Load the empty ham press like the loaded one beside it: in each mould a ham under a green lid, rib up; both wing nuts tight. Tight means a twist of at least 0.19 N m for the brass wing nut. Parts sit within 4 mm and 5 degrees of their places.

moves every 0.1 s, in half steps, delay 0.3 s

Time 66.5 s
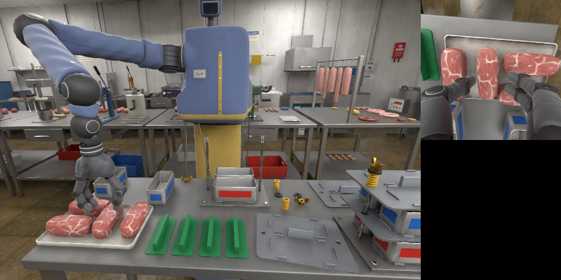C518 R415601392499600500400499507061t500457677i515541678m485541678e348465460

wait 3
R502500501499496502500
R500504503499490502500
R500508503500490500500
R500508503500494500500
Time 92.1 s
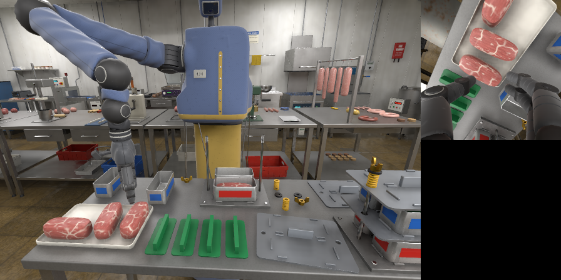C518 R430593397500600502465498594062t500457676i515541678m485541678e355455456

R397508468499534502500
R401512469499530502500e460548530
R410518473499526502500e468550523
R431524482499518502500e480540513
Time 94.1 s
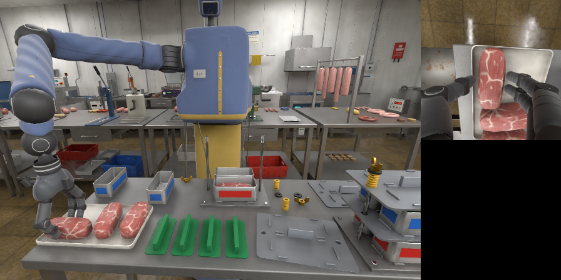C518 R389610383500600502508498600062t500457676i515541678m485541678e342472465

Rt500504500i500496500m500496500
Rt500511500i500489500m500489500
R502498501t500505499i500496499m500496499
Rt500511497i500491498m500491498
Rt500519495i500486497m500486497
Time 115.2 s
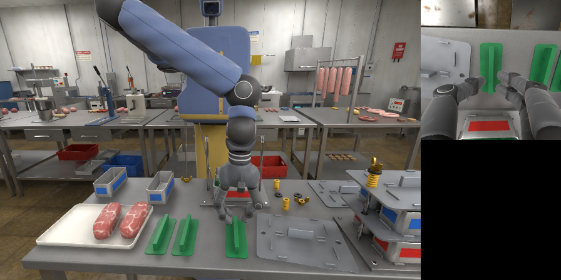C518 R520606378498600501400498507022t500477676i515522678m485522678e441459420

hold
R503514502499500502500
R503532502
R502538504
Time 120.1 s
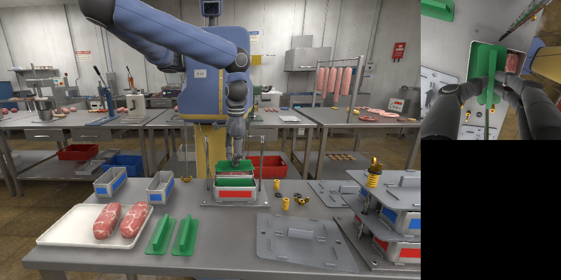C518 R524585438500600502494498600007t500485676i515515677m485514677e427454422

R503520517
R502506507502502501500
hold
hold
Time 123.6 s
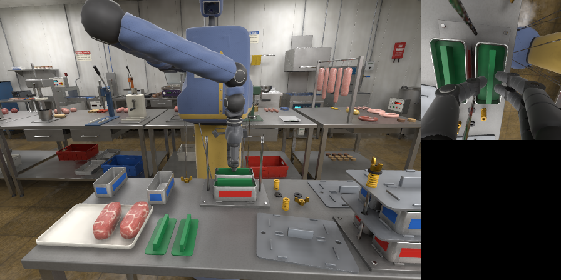C518 R525595450502600507505493600016t500481676i515520677m485519677e429466420

hold
R503496500
R507478490
R512462474
R522464444500502500500
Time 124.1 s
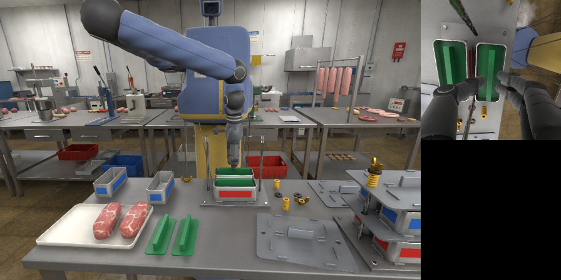C518 R525593450502600507505493600022t500477677i515522678m485522678e429465420

R529478420500504500500e510482503
R537492403499506502500
R540502395499506502500
R542510396497506500500
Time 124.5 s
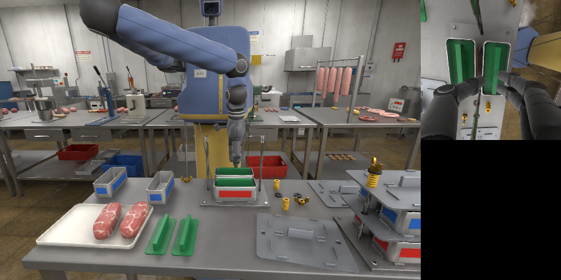C518 R527587444502600507505493600023t500477677i515522678m485522678e428461420

R545516399497506500500
R550522405497506500500e555520493
R557528410497508500500e565524493
R563530412497508500500e569528494
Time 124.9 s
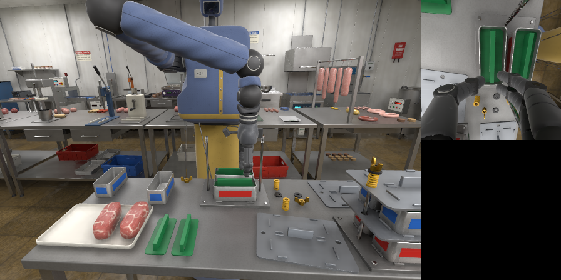C518 R536588419501600507510493599023t500477677i515522678m485522678e437461419

R567528413497506500500
R570524415496506499500
R571524418496506499500
R567526423496506499500
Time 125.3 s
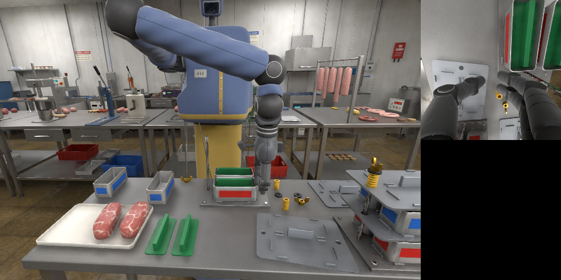C518 R546593402501600507515493599023t500477677i515522678m485522678e448465418

R562530429497504500500
R547534450497504500500
R529534471
R512520487
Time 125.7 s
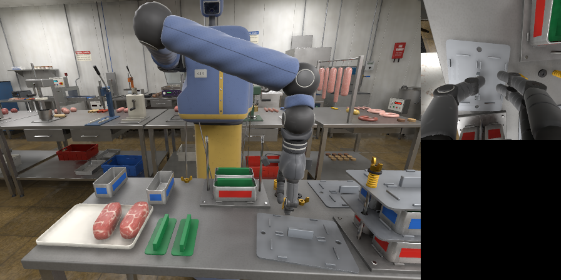C518 R562599382501600507520493598023t500477677i515522678m485522678e472474419

hold
hold
hold
R500498503
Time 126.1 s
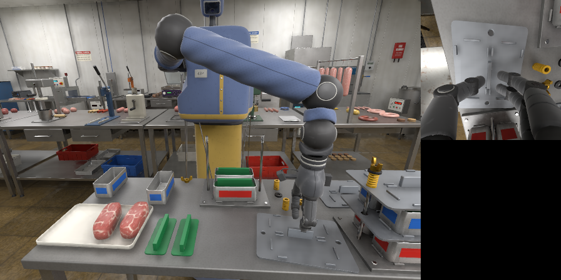C518 R568605376501600506521494598023t500477677i515522678m485522678e478478420

hold
R499500504
hold
hold
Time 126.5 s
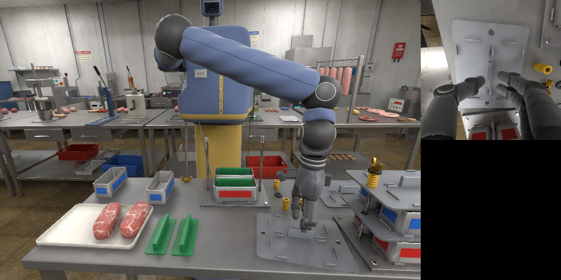C518 R568605376501600505521494598023t500477677i515522678m485522678e478478420

hold
R497516500
R497532498498500499500
R497538498
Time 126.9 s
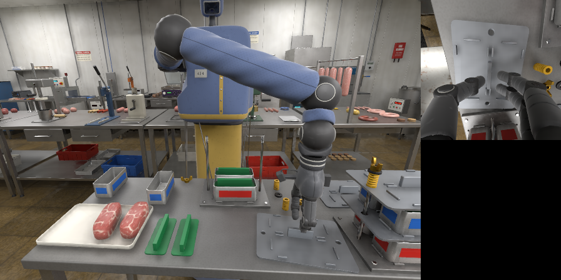C518 R567605376501600505521494598023t500477677i515522678m485522678e477478420

R497530500
R499518504
hold
hold
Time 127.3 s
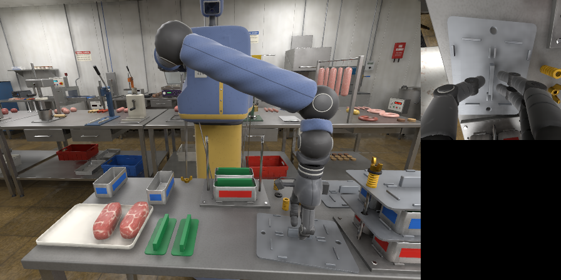C518 R567613375501600505521495598023t500477677i515522678m485522678e478483420

hold
hold
hold
R499496502
hold
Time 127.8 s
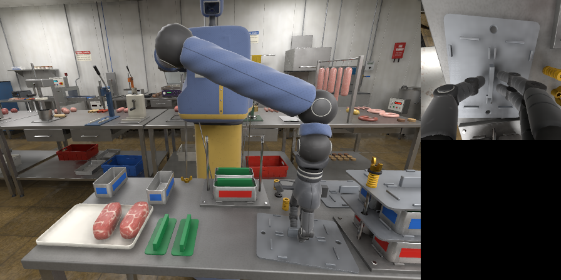C518 R567614375501600505521495598023t500477677i515522678m485522678e478484420

R499496502
Re510498503
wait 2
Rt500506500i500495500m500494500
hold
Rt500506500i500494500m500494500
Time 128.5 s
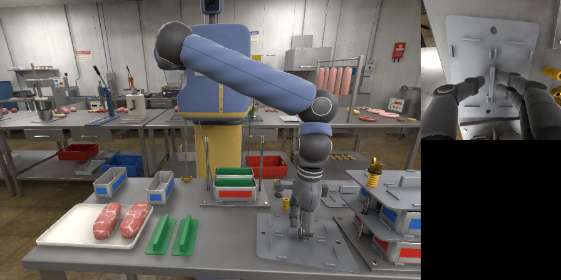C518 R567613375501600505521495598023t500477677i515522678m485522678e478482420

Rt500506500i500494500m500494500
Rt500506500i500494500m500494500
Rt500506500i500494500m500499500
Rt500505498i500496498m500495498
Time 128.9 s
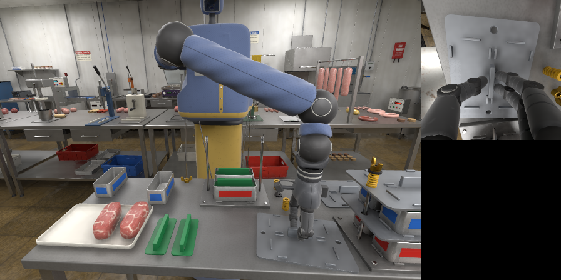C518 R567613375501600505521495598012t500482677i515517678m485517678e478483420

Rt500513493i500489495m500488495
Rt500521488i500482491m500481491
Rt500523487i500481491m500480490
Rt500523488m500480491
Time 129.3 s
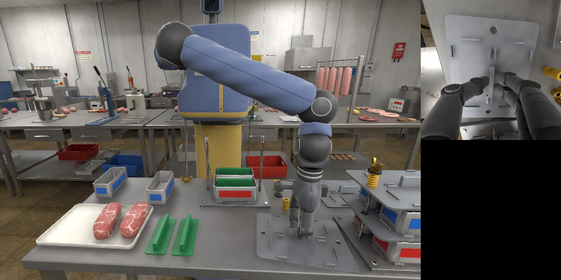C518 R567613375501600505521495598005t500486677i515514679m485514679e478483420

Ri500481492
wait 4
R499494502
hold
hold
R499468502
R498442506
R496412509499498502500
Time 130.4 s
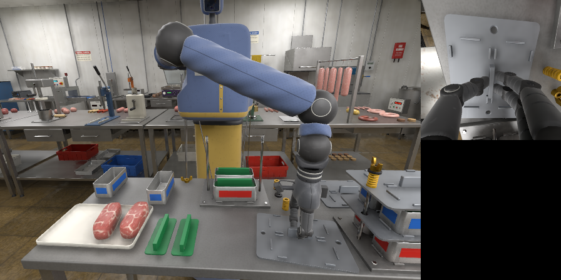C518 R567614375501600505521495598004t500487676i515514678m485514678e478483420

R490392513
R490382517500496500500
R486384522
R481390529503496500500
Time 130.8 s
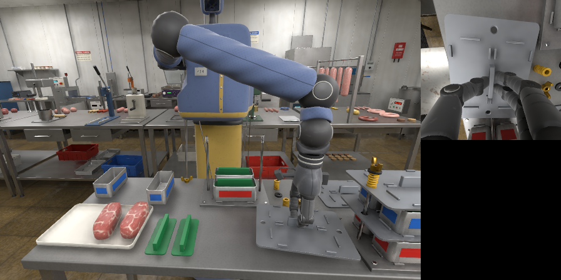C518 R566602376501600504520496598004t500487676i515514678m485514678e475476420

R475396537503496500500
R468402546500496500500e453434510
R462406554500496500500e456410520
R459412562502496501500e456410522
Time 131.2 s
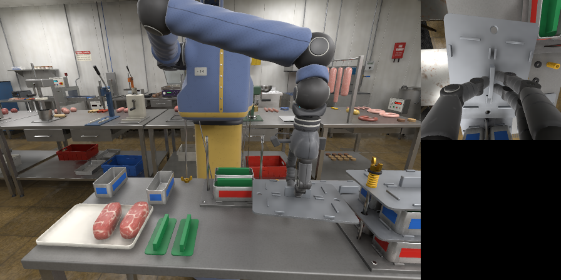C518 R562577382501600504517496598004t500487676i515514678m485514678e465458420

R457412565502496501500e449424519
R456422570503496500500e439448515
R453426570503496500500e440448518
R451430573503496500500e449422532
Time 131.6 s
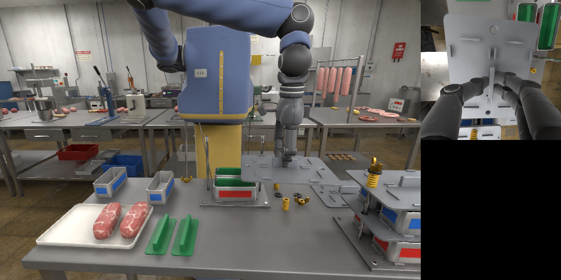C518 R553559395501600503514497599004t500487676i515514678m485514678e454440424

R450434578502494501500e449422535
R449440582e443444530
R448452584503496500500e436466522
R444472586504496501500e435482517
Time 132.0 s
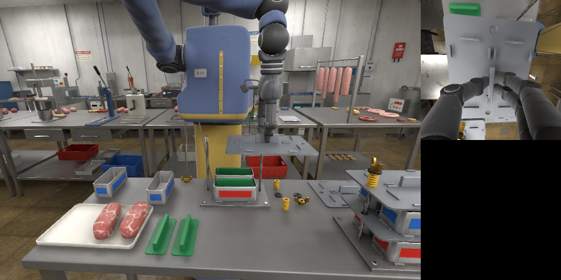C518 R544547407501600504511496599004t500487676i515514678m485514678e444430428

R443490587e439494512
R448512581502496501500e446506505
R457528572e456516500
R471534553e473524493
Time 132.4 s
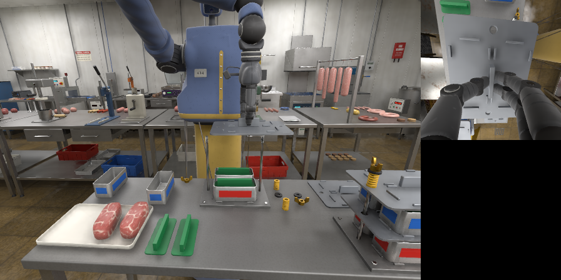C518 R531540427501600504508496600004t500487676i515514678m485513678e427420434

R483532533e486524492
R495516514e496514495
R501504506e497506498
Re496502499
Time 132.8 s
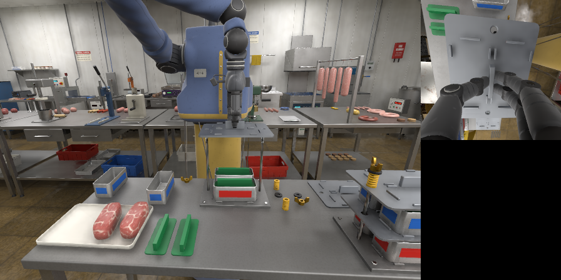C518 R523548439501600504507496600004t500487676i515514678m485514678e421424434

hold
hold
hold
R503494502
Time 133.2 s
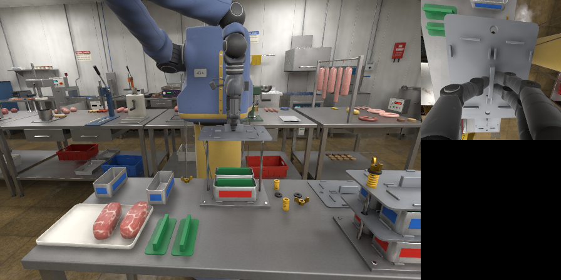C518 R523549439500600504507496600004t500487676i515514678m485514678e421424433

R506494502
hold
R503494502
hold
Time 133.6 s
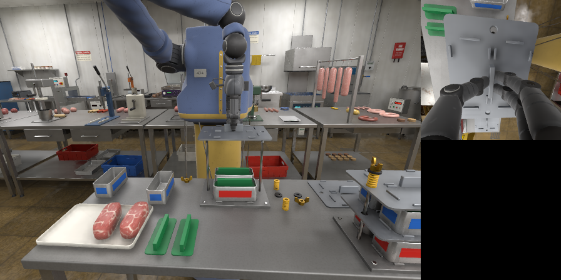C518 R523549439500600505507495600004t500487676i515514678m485514678e422425433

hold
R504494501502500501500
R504498501504500501500
R506500499
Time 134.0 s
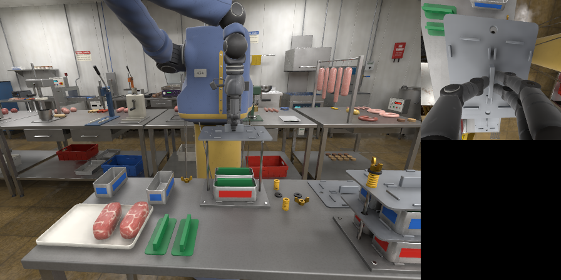C518 R523549439500600504507495600004t500487676i515514678m485514678e422425433

R506500499504500501500
R507502500
R504504501
R503504502
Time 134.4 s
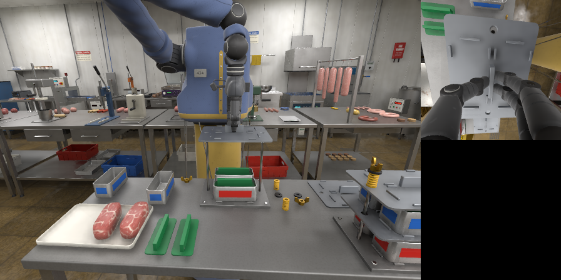C518 R524550439500600507507493600004t500487676i515514678m485514678e422426432

R502504504
R503504502
R503504502
R503500502
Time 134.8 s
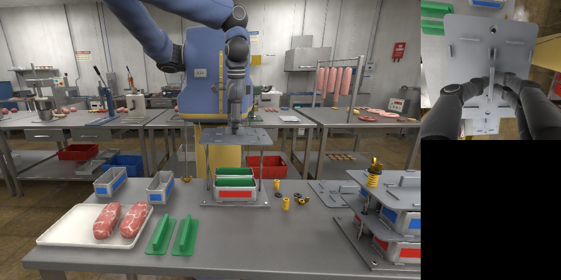C518 R524552439500600508507492599004t500487676i515514678m485514678e423428431

hold
R502494501
hold
hold
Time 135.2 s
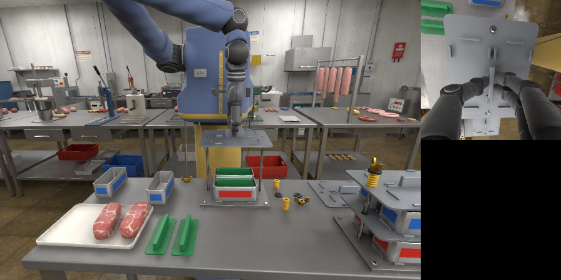C518 R524554439500600508507492599004t500487676i515514678m485514678e423429431

R503514502
R503538502
R503554502
R502558501
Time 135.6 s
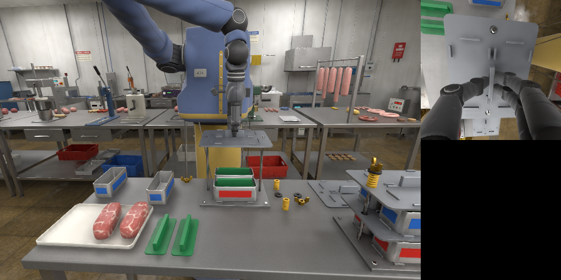C518 R524555439500600508507492599004t500487676i515514678m485514678e423429431

R503558502e510544483
R502558504e509544484
R502558504e511546486
R500558503500500500500e508546486
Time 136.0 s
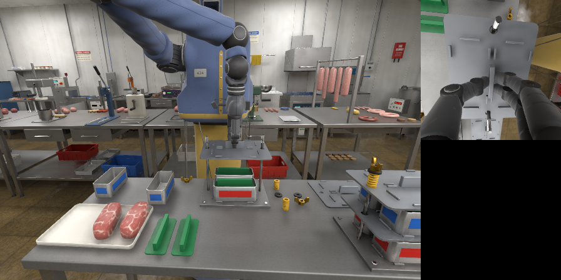C518 R524567439500600508507492599004t500487676i515514678m485514678e425437427

R502556501e510546487
R502554501e508542489
R503544502e509534492
R502528501
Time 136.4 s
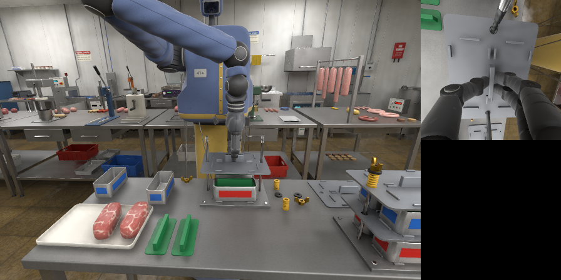C518 R524583439499600509507491599004t500487676i515514678m485513678e428449423

R502510501
hold
hold
hold
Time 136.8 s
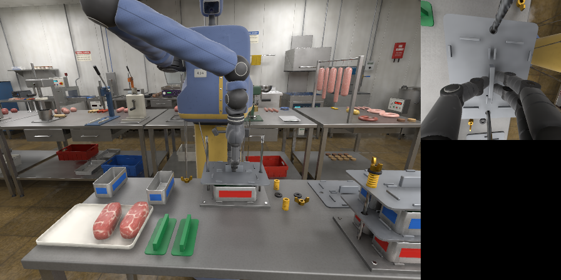C518 R524591439500600509507491599004t500487676i515514678m485514678e430454421

R503498502t500517492i500486494m500485494
Rt500506497i500495498m500495498
R503494502t500499500i500501500m500501500
R502490501t500498500i500502500m500502500
R502482501t500497500i500503500m500503500
R502474501t500497500i500504500m500504500
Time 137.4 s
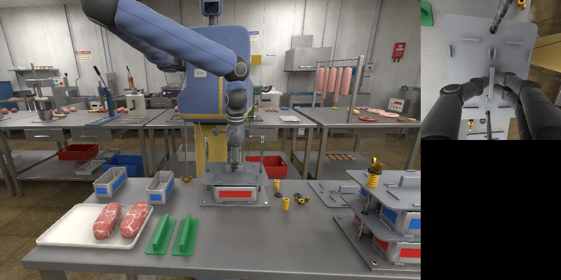C518 R524591439500600508507492599005t500486676i515514678m485514678e429455421

R503472502t500493500i500507500m500507500
R503476502i500505500m500505500
R502484501t500495500
hold
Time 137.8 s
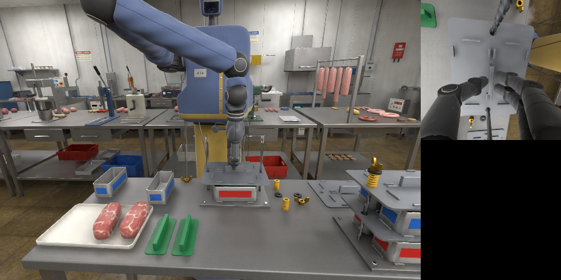C518 R524586439500600508507492599015t500481677i515519679m485519679e429452422

hold
hold
R500486503t500492500i500507499m500508499
R493474502t500484500i500516499m500516499
R483468503t500477500i500523500m500523500
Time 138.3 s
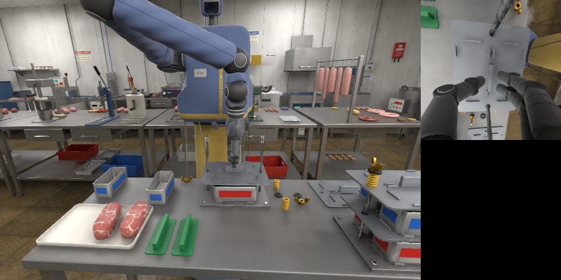C518 R524584439500600508507492599023t500477677i515522679m485522679e428451423

R470470503t500474500i500526500m500526500
R456476502t500474500i500527500m500527500e455474517
R446482502497500500500t500473500i500528500m500527500e447478518
R442486502t500476500i500524500m500524500
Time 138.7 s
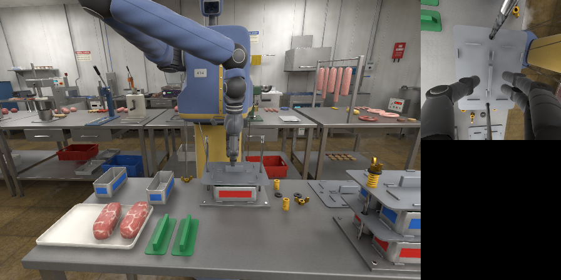C518 R521580439500600508507492599060t500458677i515540678m485540678e423447424

R438492504t500473499i500527499m500527499
R436496502499500502500t500477498i500527496m500527496
R438500504497500500500t500478493i500523493m500523493
R438502504t500487494e438496524
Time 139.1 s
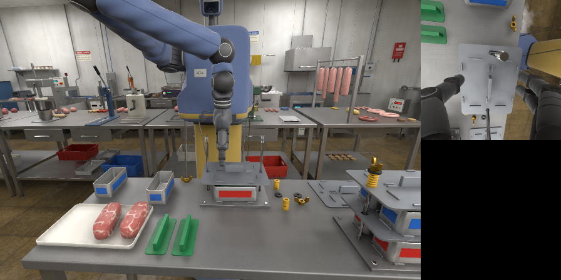C518 R511577439500600507507493600119t500428677i515570679m485569679e414443427

R438504504497500500500
R439506502t500498499
R438512504498498503500t500499500
R438516504496500502500t500499500
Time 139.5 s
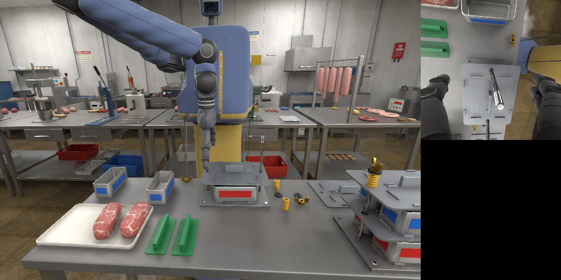C518 R495577439500600505507495600152t500400672i515599673m485599673e398442433

R439518505
R440518503497500500500e440514528
R442518502e441512529
R440520503497500500500e442514532
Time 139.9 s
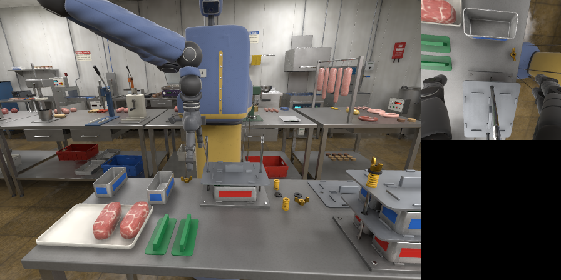C518 R483579439500600503506497600152t500398671i515600672m485600672e388444437

R440522503497500500500
R440522503
R443522503497500500500
R446524502
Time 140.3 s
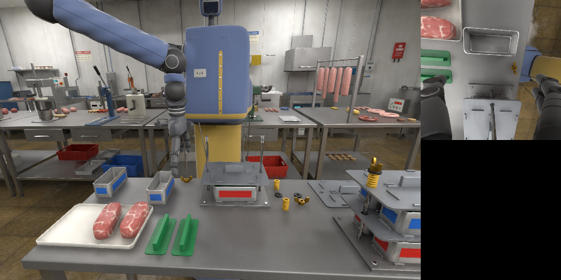C518 R470584439500600502506498600152t500398671i515600672m485600672e376447443

R450526503
R460526503499500502500e466520522
R472528504
R486524502
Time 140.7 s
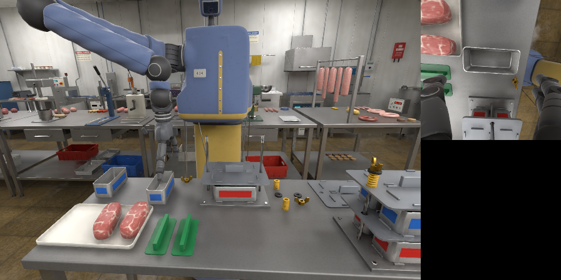C518 R457589439500600500506500600152t500398671i515600672m485600672e364451450

R493520502499500502500
R499510502
hold
hold
